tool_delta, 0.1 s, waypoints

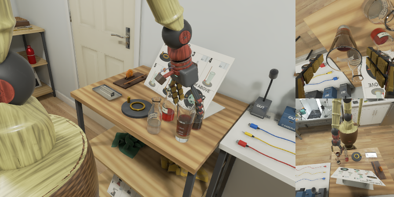R 168 388 621, 29 94 16, -47 0 88, 106. Base. Camera 535, 3 50 86, 100 -6 0

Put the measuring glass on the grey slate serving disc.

R500500503500500499500 B500500500
